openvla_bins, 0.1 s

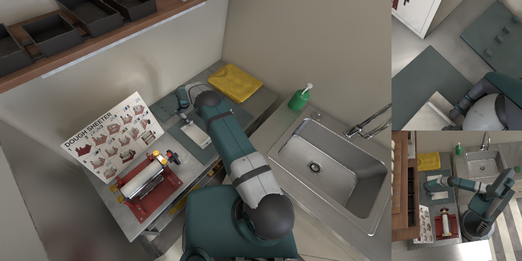R -53 -43 1055, 42 79 45, -56 -16 81, 6, tips 15 32 125, 16 62 126, 6 43 74. Base. Camera 917, 0 -53 -85

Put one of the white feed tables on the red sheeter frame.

128 129 129 127 128 128 17 128 128 128 128 128 128 128 128 128 128 128 128
